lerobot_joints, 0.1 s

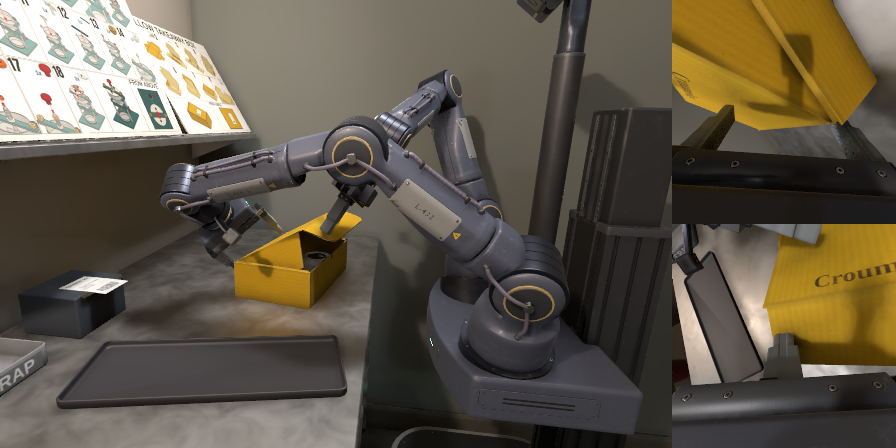R joints -26 21 30 109 -52 47 97, 403 70 166, 50 27 -82, -16 -91 -39, 0. L joints -11 56 -13 50 36 95 124, 564 33 105, -34 -69 -65, 71 27 -65, 110. Torso joints 354. Base. Camera 290 839 365, 12 -96 -24, -99 -13 3
{"right_j1.pos": -25.9, "right_j2.pos": 20.9, "right_j3.pos": 29.5, "right_j4.pos": 108.8, "right_j5.pos": -51.8, "right_j6.pos": 46.7, "right_j7.pos": 97.2, "right_grip.pos": 0, "left_j1.pos": -10.7, "left_j2.pos": 56.4, "left_j3.pos": -13.0, "left_j4.pos": 50.1, "left_j5.pos": 36.4, "left_j6.pos": 95.4, "left_j7.pos": 124.3, "left_grip.pos": 100, "t1.pos": 353.9, "forward.pos": 0.0, "left.pos": 0.0, "turn_left.pos": 0.0}

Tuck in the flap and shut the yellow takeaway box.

{"right_j1.pos": -26.3, "right_j2.pos": 22.9, "right_j3.pos": 27.0, "right_j4.pos": 111.4, "right_j5.pos": -56.4, "right_j6.pos": 42.6, "right_j7.pos": 101.5, "right_grip.pos": 0, "left_j1.pos": -10.7, "left_j2.pos": 56.5, "left_j3.pos": -13.0, "left_j4.pos": 50.1, "left_j5.pos": 36.4, "left_j6.pos": 95.5, "left_j7.pos": 124.5, "left_grip.pos": 100, "t1.pos": 353.9, "forward.pos": 0.1, "left.pos": -0.1, "turn_left.pos": 0.0}
